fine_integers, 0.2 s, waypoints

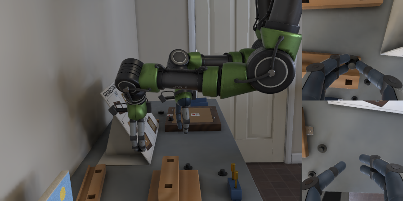R 359 -99 112, -1 -4 -100, 19 -98 4, 25, tips 0 -21 145, 12 21 146, -12 21 146. L 496 75 122, 0 0 -100, 0 -100 0, 11, tips 0 14 144, 12 -13 147, -12 -14 147. Base. Camera 361 930 476, 10 -96 -24, -99 -9 -6
35883,-9926,11212,30900,2962,-168,2497,0,-2131,14535,1151,2083,14620,-1152,2069,14644,49556,7494,12165,-31378,-52,29,1055,0,1385,14418,1151,-1334,14668,-1152,-1425,14717,0,0,0

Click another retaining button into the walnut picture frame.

34669,-3629,8257,30608,6544,-75,2511,0,-2125,14538,1152,2132,14613,-1151,2123,14640,49557,7483,12166,-31386,-52,27,0,0,433,14031,1151,-508,14328,-1151,-407,14348,1,-5,0
